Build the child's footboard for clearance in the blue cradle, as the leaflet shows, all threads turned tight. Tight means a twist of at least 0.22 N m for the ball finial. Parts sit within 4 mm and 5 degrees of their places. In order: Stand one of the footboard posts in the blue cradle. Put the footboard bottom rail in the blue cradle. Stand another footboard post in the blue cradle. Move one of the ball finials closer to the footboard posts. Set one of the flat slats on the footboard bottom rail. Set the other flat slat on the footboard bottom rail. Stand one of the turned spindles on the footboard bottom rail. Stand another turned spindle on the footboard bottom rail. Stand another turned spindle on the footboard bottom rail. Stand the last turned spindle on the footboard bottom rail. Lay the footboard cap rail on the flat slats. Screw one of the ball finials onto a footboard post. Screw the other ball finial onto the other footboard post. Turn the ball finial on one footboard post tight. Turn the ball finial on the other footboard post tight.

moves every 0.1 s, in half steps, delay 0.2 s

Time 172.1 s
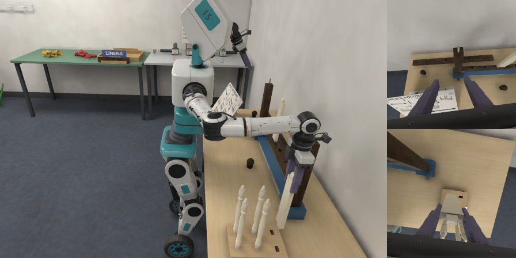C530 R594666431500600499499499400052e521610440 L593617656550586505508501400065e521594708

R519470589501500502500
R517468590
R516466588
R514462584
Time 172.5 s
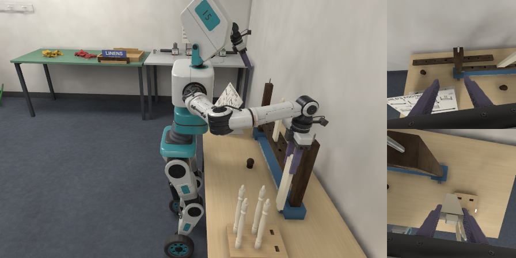C530 R598659450499600499499499400052e526605442 L593617656550587505508501400065e521594708

R513462582503502501500
R513462581
R514464580
R517468581e540466532
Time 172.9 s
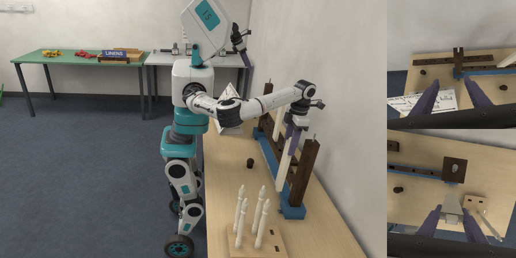C530 R602651470499600500498500400052e533600446 L593617656550586505508501400065e521594708

R521472585e543464537
R525474588
R528480589
R531484592499498498500
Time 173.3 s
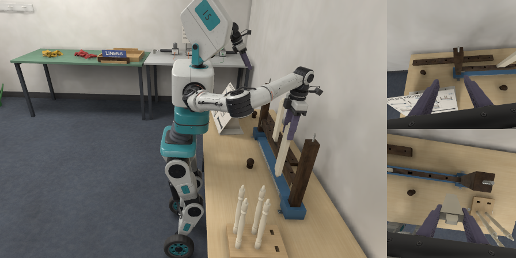C530 R606644488498600500498500400052e543593453 L593617655550586505508501400065e521593708

R533486595
R536488596501500497500
R535492594
R535496590e541482571
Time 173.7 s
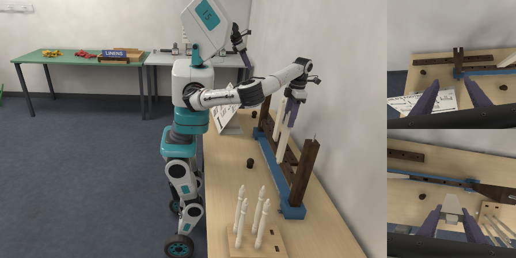C530 R612640509499600499499499400052e554587465 L593617655550586505508501400065e521594708

R534498588
R534500588
R531506578
R527512565501498497500
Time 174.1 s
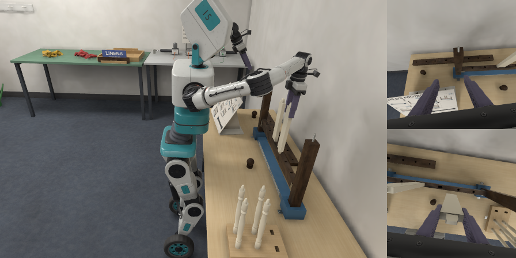C530 R620639529499600500498500400052e565584481 L593617656550586505508501400065e521594708

R517516540
R509516518
R503512505
hold
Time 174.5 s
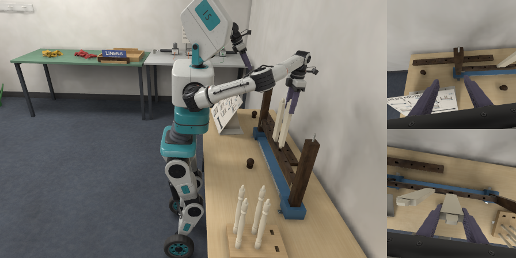C530 R626641544500600500499500400052e571585494 L593617656550586505508501400065e521594708

R500502500
hold
hold
hold
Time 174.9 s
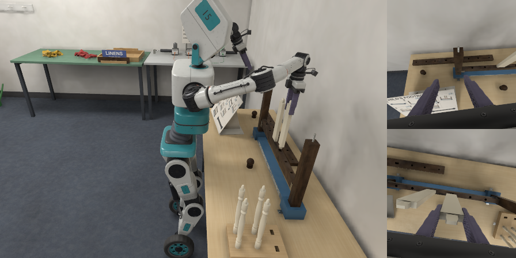C530 R626643544500600500499500400052e571586494 L593617656550586505508501400065e521594708

R500502500
R500504500
R499508498497502499500
R501510497
R502510499
R500510500
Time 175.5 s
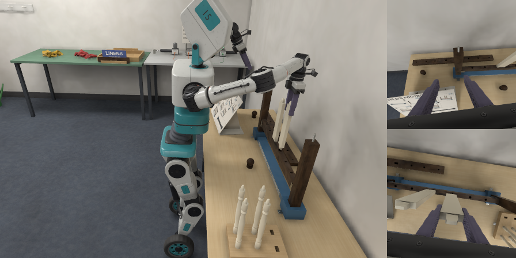C530 R626644544500600499498499400052e571586494 L593617656550586505508501400065e521594708

R499510498
R499510498
R500510500
R500510500
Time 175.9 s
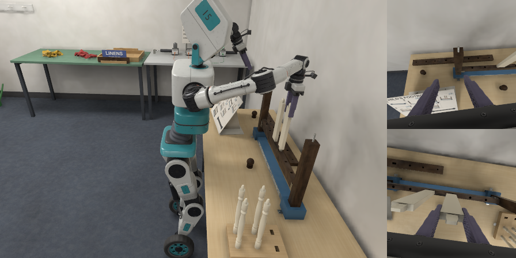C530 R626647544500600499498499400052e571587494 L593617656550586505508501400065e521594708

R500510500
R500510500
R500510500
R500510500
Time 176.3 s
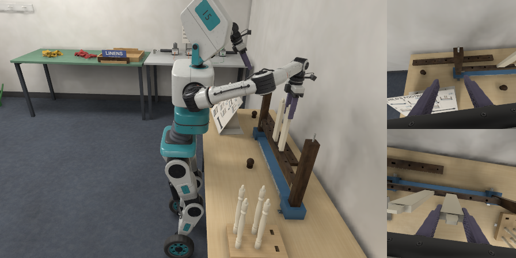C530 R627649544500600499498499400052e572588493 L593617656550586505508501400065e521594708

R500510500
R500508500
R500506500
hold
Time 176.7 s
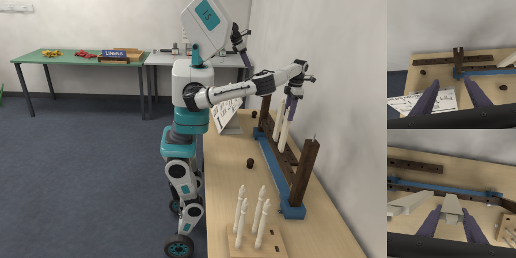C530 R627652544500600499498499400052e572589493 L593617656550586505508501400065e521594708

hold
R500500500
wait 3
R500500500500500500514
hold
hold
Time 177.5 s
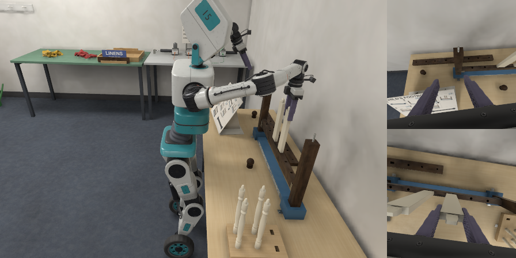C530 R626652544501600499498499400052e572589493 L593617656550586505508501400065e521594708

hold
hold
hold
R500496500
R500488500
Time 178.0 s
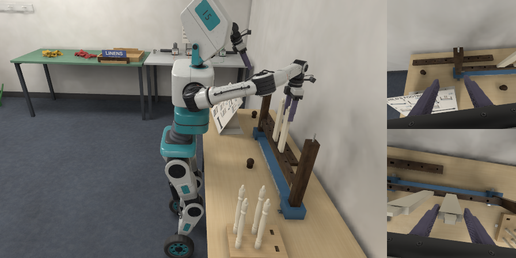C530 R626652544501600499498499400066e572589493 L593617656550586505508501400065e521594708

R500472500
R500448500
R496432495499500498500
R488430484498500496500
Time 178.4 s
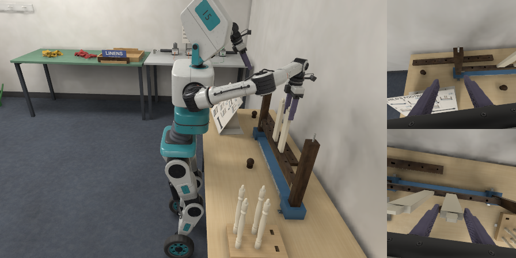C530 R627648544501600499498499400066e572588493 L593617656550586505508501400065e521594708

R479440470501502493500
R468454453500502487500
R460464440498502483500
R454468433500504482500
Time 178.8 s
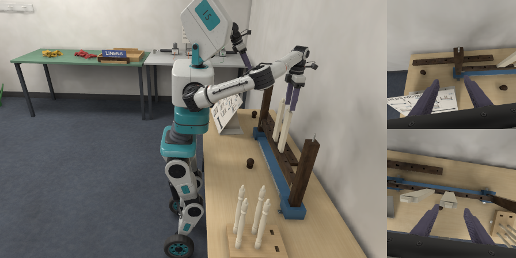C530 R624634541504600499498499400066e568582491 L593617656550586505508500400065e521594708

R452472432499504480500
R451476431498504479500
R452480432498504479500
R452482432498504479500e425514428
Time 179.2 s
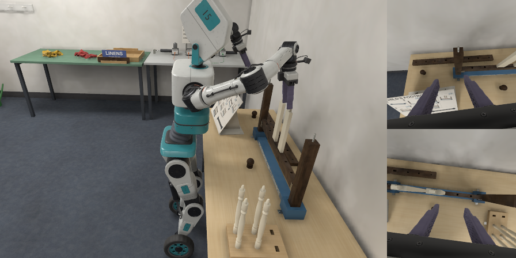C530 R614626526519598499495499400066e555579471 L593617656550587504508500400065e521594708

R451480431498502479500
R450480429498502479500
R452482430498504481500
R458484436497502486500
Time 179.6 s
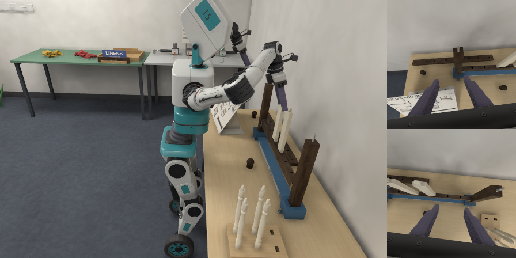C530 R603622511537593497493500400066e538583454 L593617656550587504508500400065e521594708

R465488446497502490500
R477492462499502494500
R488496479
hold
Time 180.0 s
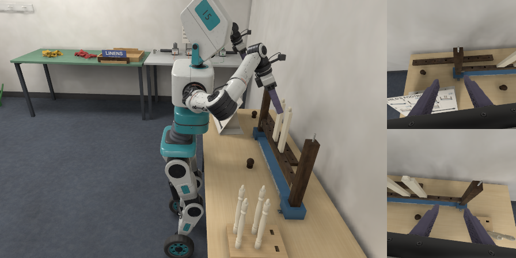C530 R593618497549587496491500400066e523593444 L593617656550587504508500400065e521594708

R499500498498500501500
R500500500
hold
B498500499
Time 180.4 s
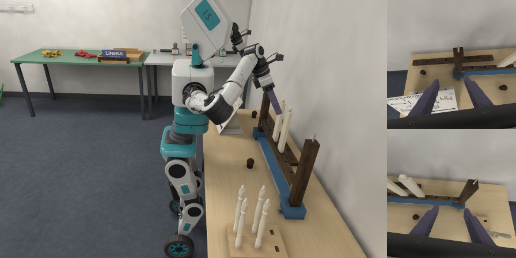C530 R592618494550587495491500400066e521595443 L593617656550586505508500400065e521594708

B492500496
B483500490
B472500484
B462501478
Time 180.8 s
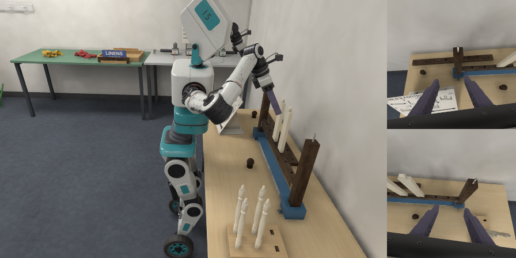C530 R590618494549587495490500400066e519595443 L592617655550587504508501400065e521594707

L497498499 B454501473
R497498499 B447502469
B442502466
B438502464
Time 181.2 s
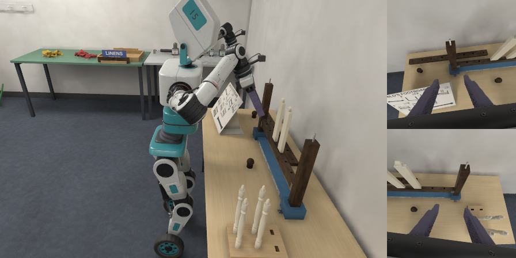C530 R569618488549587492484500401066e495595442 L581617649550587501501501400065e514593706

B435502463
B434502462
B436502463
L500500500 B439502464
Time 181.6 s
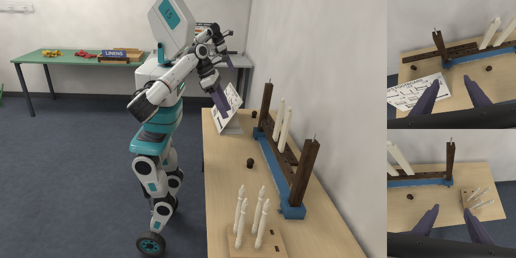C530 R531618482548587486473500404066e452595444 L561617640550587496490501400065e500593704

B443502466
B448502470
B455501474
R501500501500500500500 B464501479
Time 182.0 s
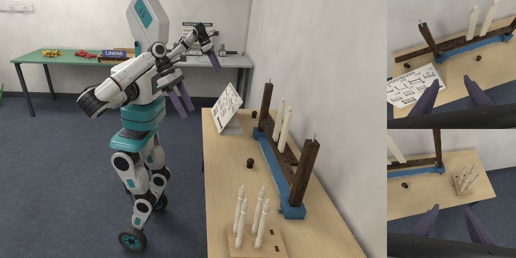C530 R492618479546587481462500407066e410595451 L540617633549586490479501402065e487593704

B473501484
R506502500 L503502500 B483500490
B493500495
L503502500 B500500494
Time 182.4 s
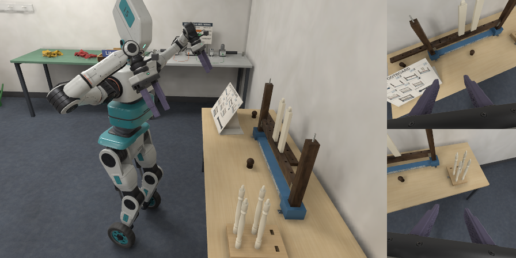C530 R469617481545586478456500410066e385595458 L527617631549586487473501404065e479593705

B502500486
B503500474
R496500499 L499498499 B503500462
R497500497 L500500497 B504499452
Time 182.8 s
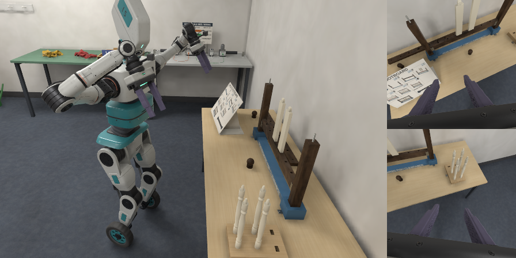C530 R465618480544587476454500411066e380595459 L527617628548586485470500405065e481594703

L501500496 B505499444
B506500437
B506500432
B507499427
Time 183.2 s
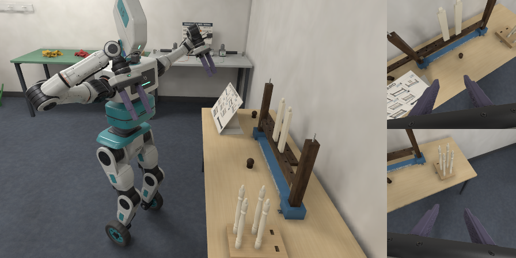C530 R449618471541586470441500419066e362595462 L532617609545586479457501410065e497593690

R498500499 B507499425
B508500424
B507500425
B507499428
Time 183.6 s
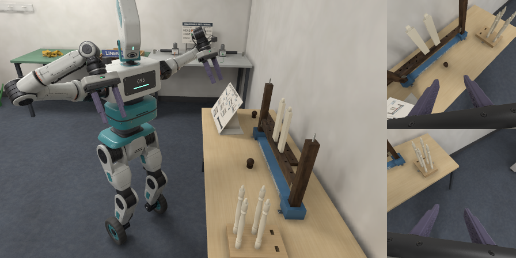C530 R424618461533586462425500434066e337595473 L535617578539587469438501422065e519593665

B507499433
B506500439
B505500446
B504500455
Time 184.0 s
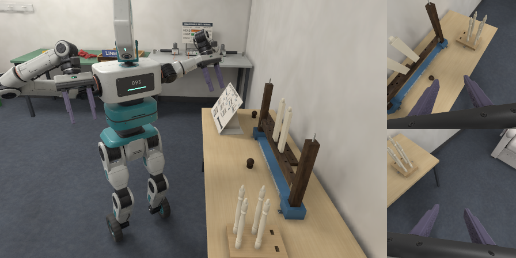C530 R396618458524586456412500452066e314595489 L531617547532587461422501438065e535593635

L500500502 B503500466
R502500500 B502500477
B501500488
R504500500 L502500502 B503500496
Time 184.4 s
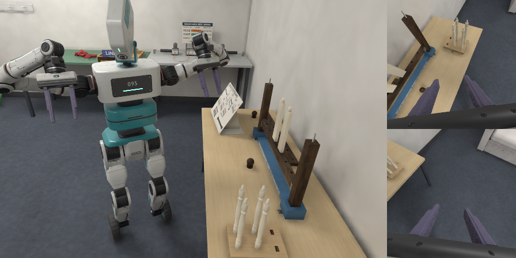C530 R379618460517586453406500465066e302595502 L525617528526587457414501449065e542593615

R502500500 B509500499
B517500498
B526500497
B535500496
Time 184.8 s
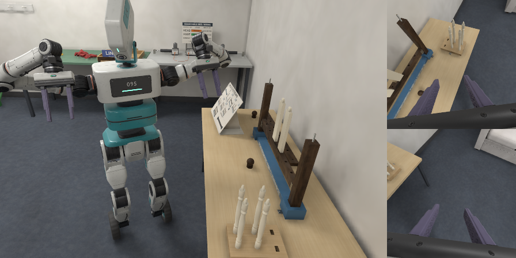C530 R377617459516586452405500468066e302595502 L525617525525586456413501451065e543594610

B543500494
B549499493
B555499493
B560500492
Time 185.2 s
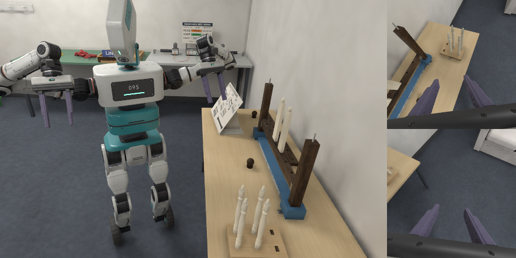C530 R382617446516586452405500469066e306595490 L530617509524586456412500453065e549594595

B564500492
B566500492
L500500500 B567499491
B567499491
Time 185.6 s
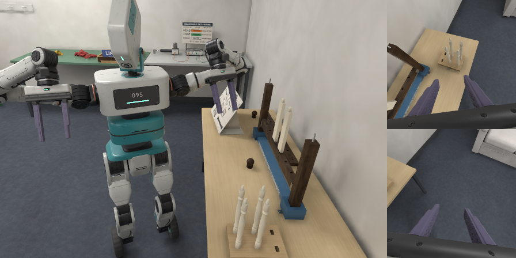C530 R389618422514586452404500471066e315595468 L539617482523586455411501455065e560594567

B566499491
B564500492
B560500492
B556500493
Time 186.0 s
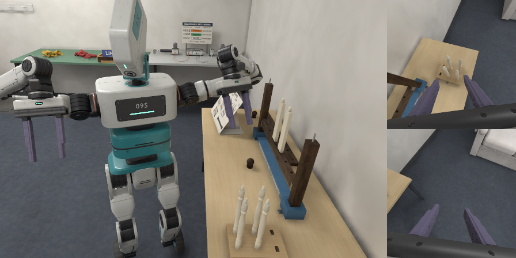C530 R396618395513587452403500474066e323595443 L547617451522587455410501457065e571594536

B550499494
B543499495
B536500495
B528500496
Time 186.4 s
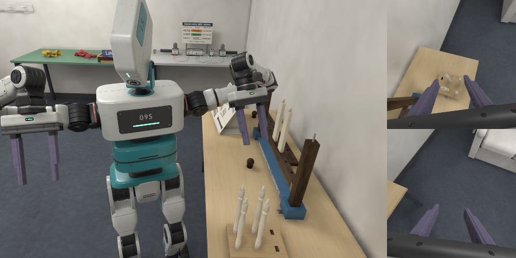C530 R402618372512587451403500476066e330595422 L554617424521587454409501459065e580594509

B520500497
B511500499
B503500501
B501500507
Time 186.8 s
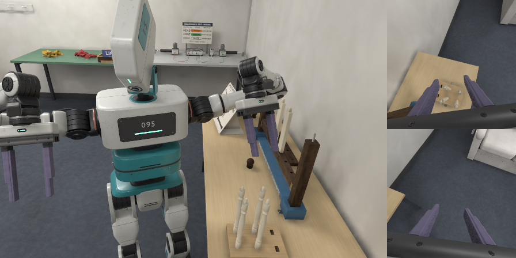C530 R405618360511587451403500477066e333595411 L558617410520587454408501460065e584594494

B504500515
B508500523
B510501530
B512501538
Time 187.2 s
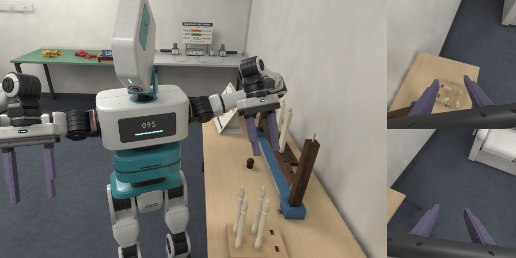C530 R407617358513586451403500475066e335595407 L559617412521586454409501458065e584594496

R502500502 L502500504 B514500545
B516500551
R502500498 B518501557
B519501563
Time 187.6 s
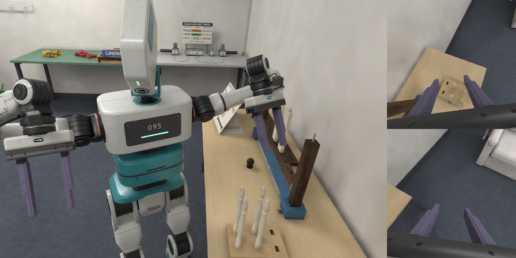C530 R424618349518586453407500464066e346595389 L569617420526586457414500448065e584594507

B520501568
R500500500 B521502572
B523502575
R502500501 B524502578
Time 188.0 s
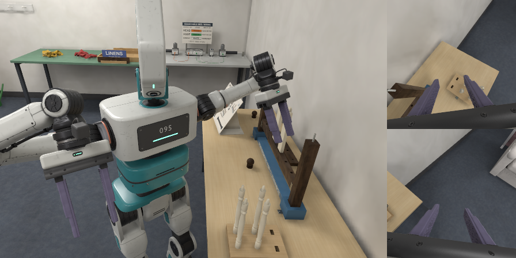C530 R454618339526587458415500447066e370594363 L582617436534586463426500433065e579594525

B524502579
L499500502 B524502580
B524502580
B524502580
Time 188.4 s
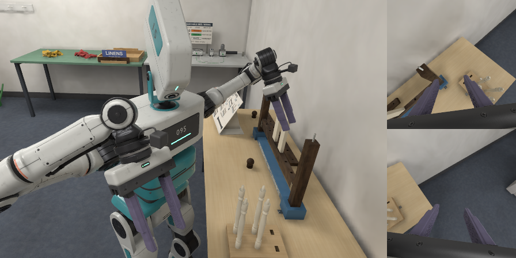C530 R492618334536587465431500428066e405594338 L593617460542586472444500417065e570594545

B523501578
B523501576
B522501573
B521502569
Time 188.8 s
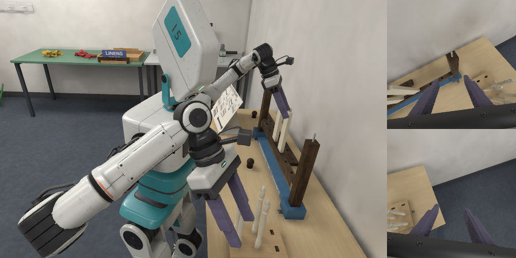C530 R532618340543587475450500413066e446594322 L598617486547586483466500406065e555594563

B519502564
L500500500 B518501558
B516500552
B514500546
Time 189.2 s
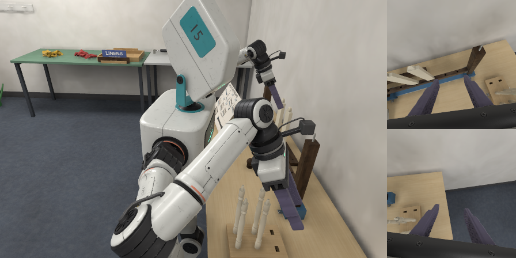C530 R564618352548587485470500405066e484594316 L597617510550586494487500401065e538594575

R499500498 B512501540
L500500500 B510501533
B507500525
B505500517
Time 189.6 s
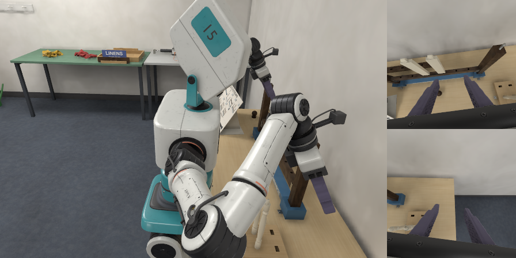C530 R584618364549587492485500401066e510594317 L594617525550586501502500400065e526594581

R496500497 L500498496 B502500509
hold
hold
L498500501
